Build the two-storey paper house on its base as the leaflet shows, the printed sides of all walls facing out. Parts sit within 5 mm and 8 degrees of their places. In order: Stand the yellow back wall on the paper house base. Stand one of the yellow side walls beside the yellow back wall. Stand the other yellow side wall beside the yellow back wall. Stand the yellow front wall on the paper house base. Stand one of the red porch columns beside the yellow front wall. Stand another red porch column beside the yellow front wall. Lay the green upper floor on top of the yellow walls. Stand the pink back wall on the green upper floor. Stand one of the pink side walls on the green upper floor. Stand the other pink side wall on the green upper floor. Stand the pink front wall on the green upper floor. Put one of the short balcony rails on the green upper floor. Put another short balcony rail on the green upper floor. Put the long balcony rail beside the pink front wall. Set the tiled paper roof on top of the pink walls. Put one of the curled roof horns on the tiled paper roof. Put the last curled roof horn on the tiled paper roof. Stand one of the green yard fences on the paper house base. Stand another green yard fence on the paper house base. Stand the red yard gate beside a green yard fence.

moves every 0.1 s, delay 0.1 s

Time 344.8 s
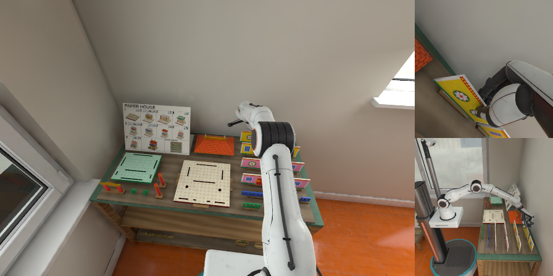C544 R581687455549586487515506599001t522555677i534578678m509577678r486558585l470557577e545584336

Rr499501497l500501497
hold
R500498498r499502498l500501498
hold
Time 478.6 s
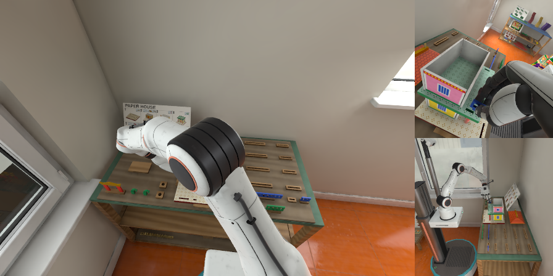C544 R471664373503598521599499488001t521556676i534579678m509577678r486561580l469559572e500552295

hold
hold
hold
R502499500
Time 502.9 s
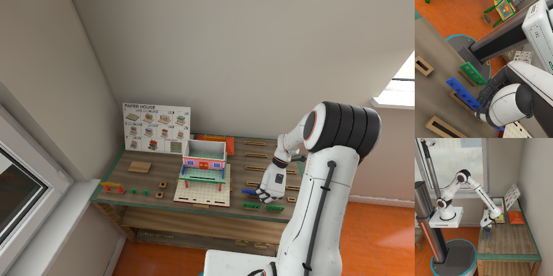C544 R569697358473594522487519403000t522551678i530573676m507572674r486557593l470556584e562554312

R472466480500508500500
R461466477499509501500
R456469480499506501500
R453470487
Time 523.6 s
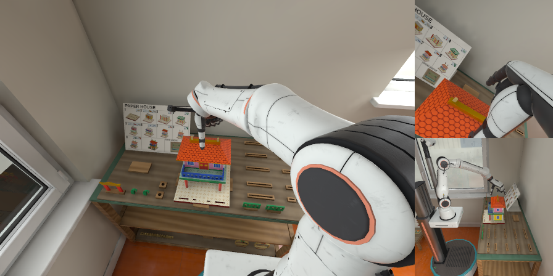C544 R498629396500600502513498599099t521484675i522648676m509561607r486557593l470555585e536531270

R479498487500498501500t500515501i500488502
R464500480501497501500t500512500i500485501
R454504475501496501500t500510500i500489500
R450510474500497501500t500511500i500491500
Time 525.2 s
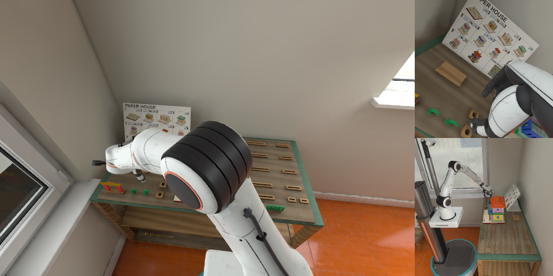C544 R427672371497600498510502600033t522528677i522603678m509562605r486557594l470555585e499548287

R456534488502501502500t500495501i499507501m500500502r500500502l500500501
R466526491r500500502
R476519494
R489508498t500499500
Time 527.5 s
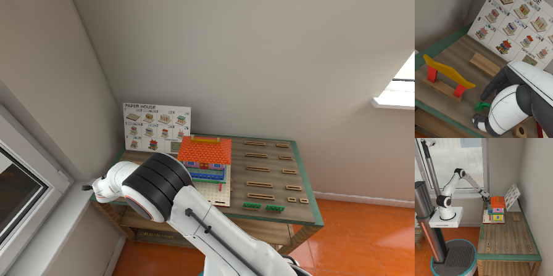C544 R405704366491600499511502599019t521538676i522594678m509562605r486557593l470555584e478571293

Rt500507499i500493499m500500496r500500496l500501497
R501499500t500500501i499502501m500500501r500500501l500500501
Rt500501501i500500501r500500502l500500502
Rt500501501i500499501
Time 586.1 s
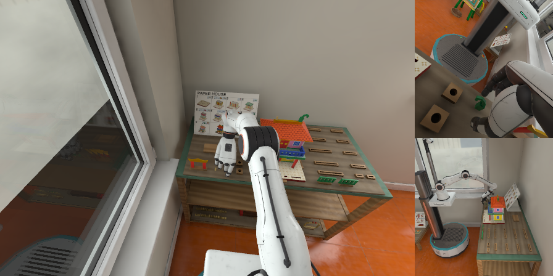C544 R529704401494600507486506401033t521529677i523607679m502560600r487557590l469556583e538590338

Rm500501503r500500503
Rr500500502
Rm500501502
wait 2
R500490498
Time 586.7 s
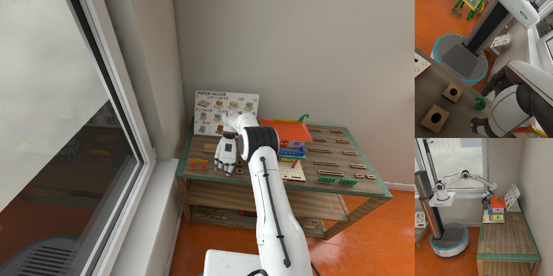C544 R529704401494600507486506401034t521528677i523608679m503559602r486557594l470555585e538590338

R500481497
R500477498
R501478498
R501479499
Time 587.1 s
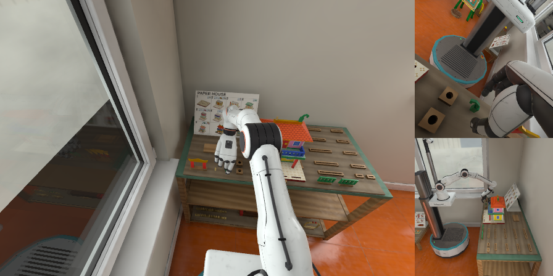C544 R529696400494600507486507401034t521528677i523608679m503559602r486557594l470555585e538585336

R501481499
R500488499
hold
hold
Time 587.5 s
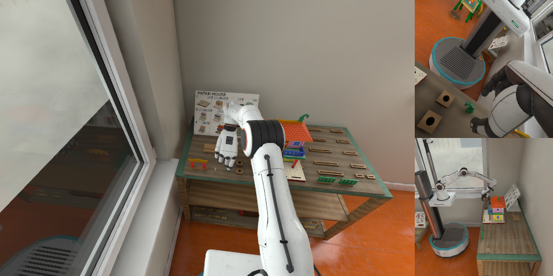C544 R529690400494600507486506401034t521528677i523608679m503559602r486557594l470555585e538581335

hold
R501505499t500503500m500503503
R501512499500500499500t500509500i498491499
R500517499t500505500i498487499
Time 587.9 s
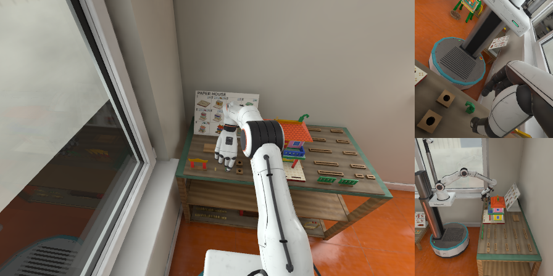C544 R529692400494600507486506401032t521530677i523608679m503559602r486557594l470555585e538582335

R500520499t500504500
R501520499t500504500i499488500
R501517499m500503504
R500511499t500502499i499494498m500503503r500500499l500500499
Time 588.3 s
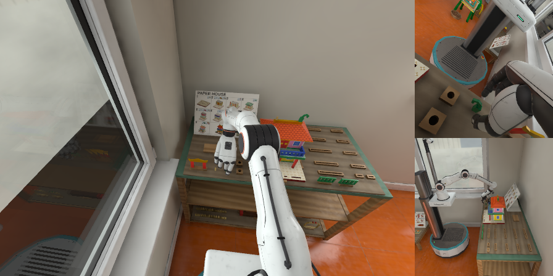C544 R529701400495600506486506401024t522537677i523606679m502559601r486557594l470555585e537587337

R500507499t500501500i499494499m500503504r500500501l501500500
R500503499i499493499
Ri499490500
R501499499t500501499i499496499r500500499
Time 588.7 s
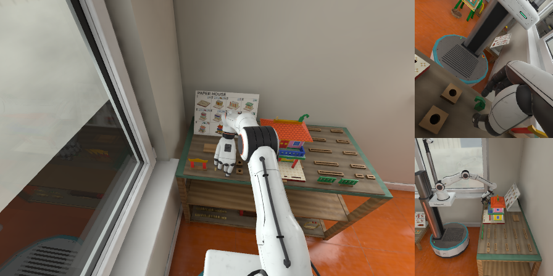C544 R529704400495600507486506401022t522539677i523606679m502559602r486557594l470555585e537590338

Rt500506498i500491498m500503500r500501496l500501497
Rt500510498i500487498m500501498r500500496l501500496
Ri500488498m500500496r500500496l501500496
Rm500500495r500500496l501501496
Rt499495502i498501501m500503508r499500504l500500504
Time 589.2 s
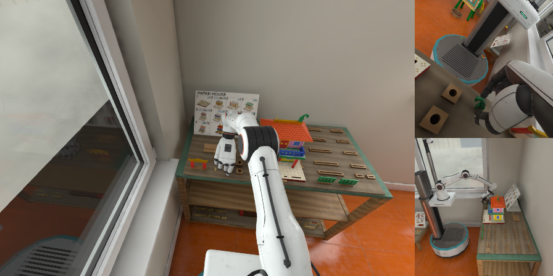C544 R529704400495600507486506401010t522547675i524598677m502559598r486557590l471556581e537589338

Rt499496502i498501501
Rt500499502
Rt500503501i499496500r500500501l500500501
Rt500505500
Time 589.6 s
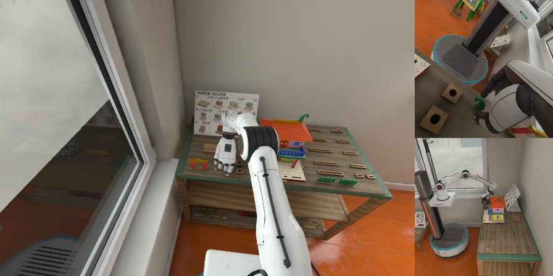C544 R529704400495600507486506401015t521544677i523603678m502559602r485557594l470556584e537589338

Rt500506500
hold
Rt500504499m499503504
Rt500505499i499499499
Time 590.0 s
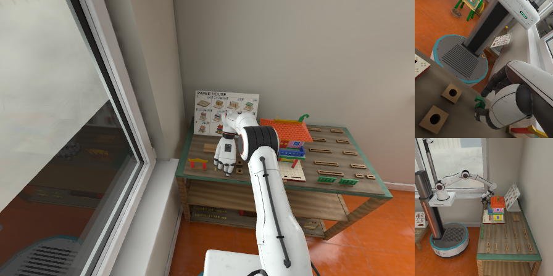C544 R529704400495600507486506401009t521551677i524605679m502559602r486557594l470555585e537589338

Rt500502499i499496499m499503503
Rt500505498i499492498m500503500r500500497l501500498
Rt501509497i500488498m500501497r500500496l501500496
Rt501510497i500488498m500500495r500500496l501501496
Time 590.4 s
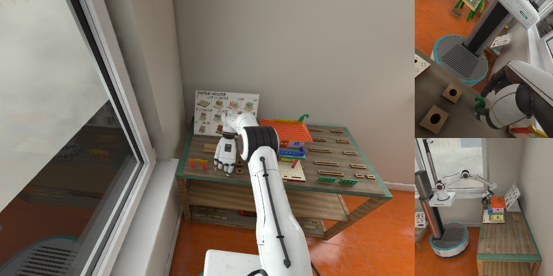C544 R529704400495600507486506401007t521553676i525603678m502560601r486557592l470556583e537589338

Rm500500495r500500496l501501496
Ri499494499m500500496r500501496l501501496
Rm500501496r500501496
Rt501509497r500501496l500501497
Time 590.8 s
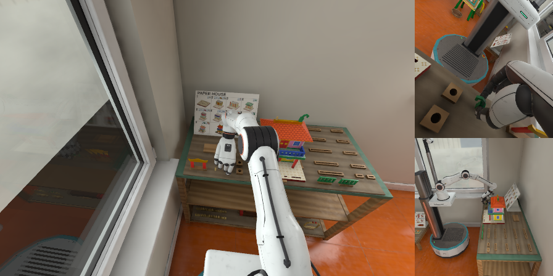C544 R529704400495600507487506401001t522554676i525594676m502559595r486558587l470557578e537590338

Ri499498500m500501498r500501496l500501497
Ri499498500m500502498r500501496l500501497
Rr500501496l500501497
Rt501510498i499498500m500502499r500501497
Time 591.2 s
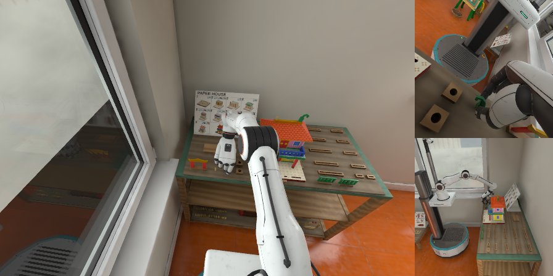C544 R529704400495600507487506401000t522555676i524592676m502561591r486559582l469558574e537590338

Rm500502499r500502498
Rt501510497i499497499m499502499
hold
hold
Rt501510497m500501500
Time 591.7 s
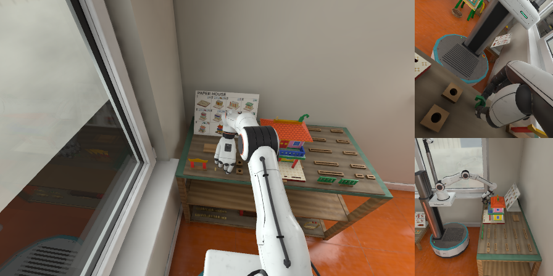C544 R529704401495600507487506401001t522555676i523591676m503564588r486562579l468560572e537589338

hold
hold
Rl500501500
Ri500499500
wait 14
Rr501501500
hold
hold
hold
hold
hold
hold
hold
hold
hold
Rr499500500
hold
hold
hold
hold
hold
Rr501500500
hold
hold
hold
hold
R501499499500500500500
hold
Rt501510497i499498500
hold
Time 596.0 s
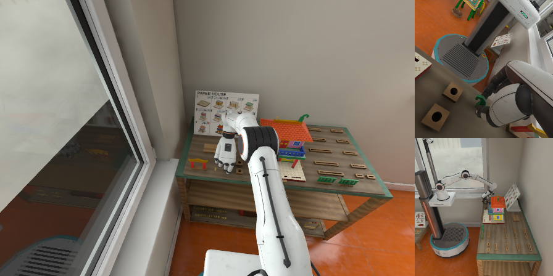C544 R529704401495600507487507401000t521557676i523592677m503564588r486561579l468560572e537590338

R500499497l500499500
Rt500500499i499501500m499499502r500499502l501498502
Rt500484501i499508501m499498509r500498506l500499505
Rt500476501i498512501m499498514r500495510l501497510
Rt500475501i499509501m499499512r500498511
Rt500485500
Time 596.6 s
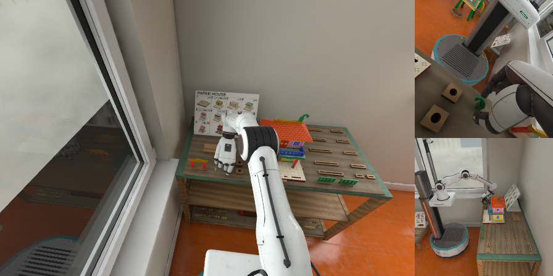C544 R529704401495600507487506401022t521538677i522604678m502560598r486557588l469556580e537590338

Rt500494500m500501505r500500503l501500502
Rm500500503r500500502l501500502
hold
Rm500501502
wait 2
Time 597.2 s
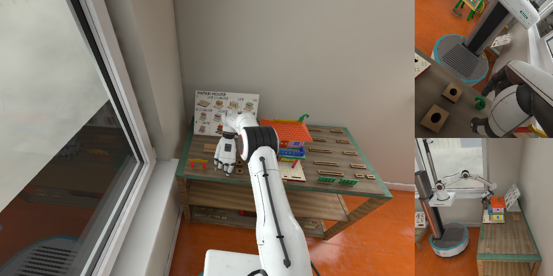C544 R529704401495600507487506401034t521528677i523608678m502559602r486557594l470556585e537590338

R501490498m500502502
R501481497
R500476498m500501502
R500478498
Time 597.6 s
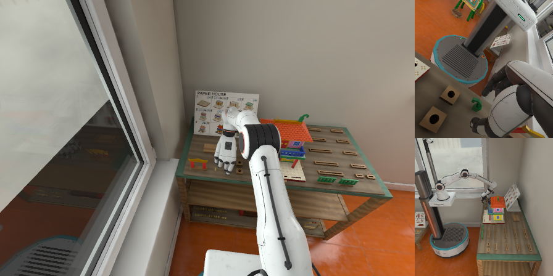C544 R529699400495600508487507401034t521528677i523608678m502559602r486557594l470556585e537587337

R500479499
R501481499
R501489499499500500500
hold
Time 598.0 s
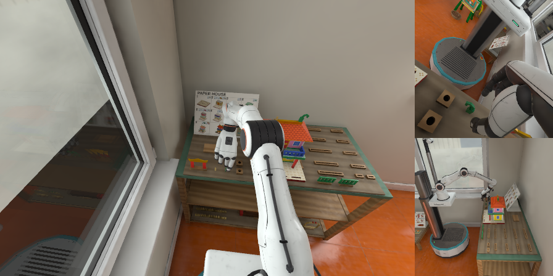C544 R529690400494600507487507401034t521528677i523608678m502559603r486557594l470556585e537581335

hold
R500499499
R500500499t500504500i498498500m500503503
R500504499501500501500t500509500i498492500
R500510499t500512500i499488500
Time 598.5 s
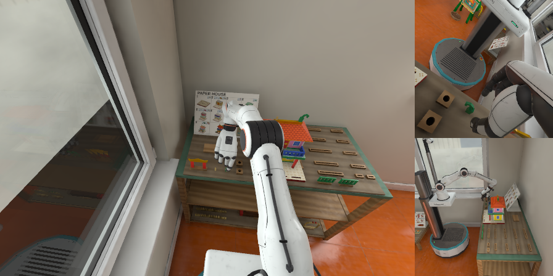C544 R529690400495600507487506401033t521529677i523608678m502559603r486557594l470556585e537582335

R501516498t500505500
R501520499t500504500i499486499
R501520499t500502500i499485499
R501516499i499485499
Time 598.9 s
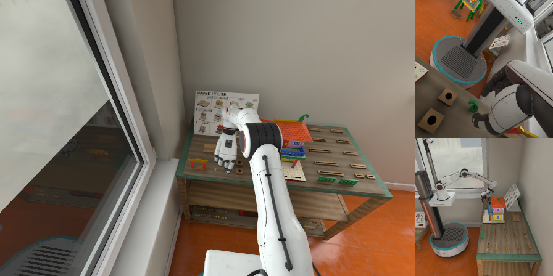C544 R529698400494600507487506401022t521539677i523607679m502559602r486557594l470556585e537585337

R501512499t500503499i499494498m500503503r500500499
R500507499t501507498i500489497m500504501r500501497l501500497
R500503499t499500500i499491499m500504504r499500500l501500500
Ri498490500m500503505r500500501
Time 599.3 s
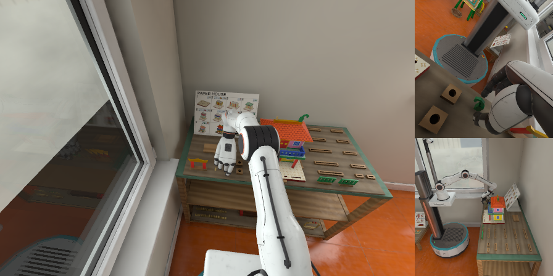C544 R529704400494600507487506401016t522543676i524603678m502559601r486557593l470556584e537589338

Rt499497501
Ri499497499
Rt501505499i500492498m500503502r500500498l500500499
Rt501510498i500488498m500502499r500500496l500500496
Rt501510497i500487498m500500496r500500496l501500496
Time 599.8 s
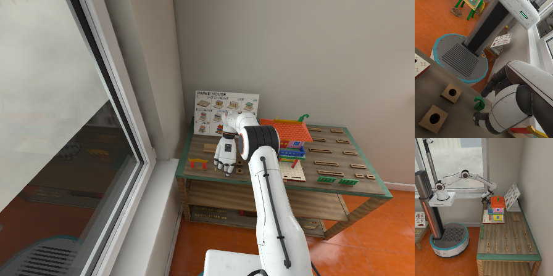C544 R529704400494600507487507401017t521543677i524604678m502559601r486557594l470556584e537589338

Rt500498501i499500500m500503506r500500502l501500502
Rt499500502i498498501
Rt499504502i499492501
Rt500502500i499489499
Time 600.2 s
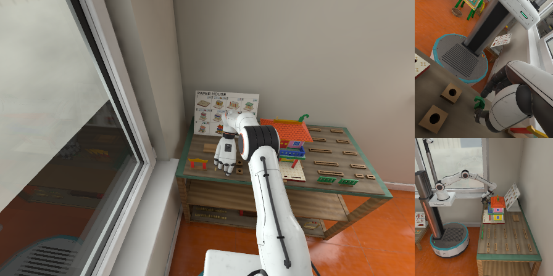C544 R529704400494600507487507401012t522547676i524603678m502559601r486557593l470556584e537589338

Rt500504500i499485499
Rt500499500i499485499m500503504r499500500
Rt500498500
Ri500482499m500504505
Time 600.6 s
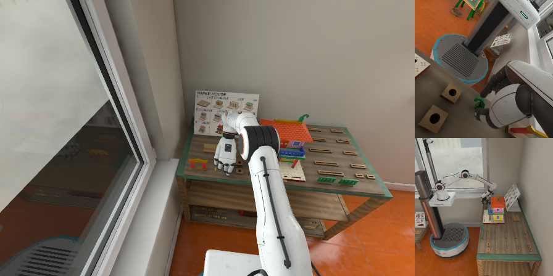C544 R529704400494600507487507401008t521551677i525602680m501558601r485557594l470556585e537589338

Rt500499500i500482498m500504505
Rt500499500i500480498
Rt500502499i499488497
Rt500499500
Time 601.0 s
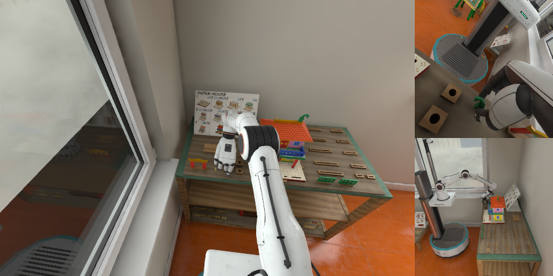C544 R529704400494600507487507401006t521549677i527597681m500557600r485557594l470556585e537589338

Rt500503500i499487498
Ri499487499
Rt500503500i499485499
Rt500501499i498491497r499500500
Rt500505498i499489496m500504502r499500497l501500497
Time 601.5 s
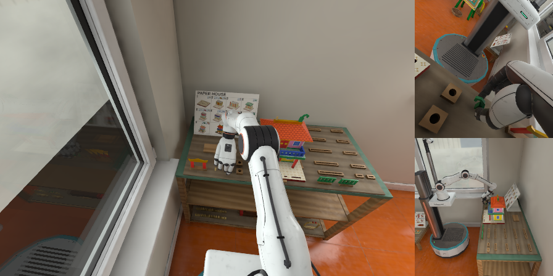C544 R529704400494600507487507401002t521551677i528593681m501558600r485558594l470556585e537589338

Rt501509497i500488495m500502499r499500496l501500496
Rt501509497i501489496m500500496r500500496l501501496
Ri501492498m500500496r500501496l501501496
Ri499495499m502500496r500501496
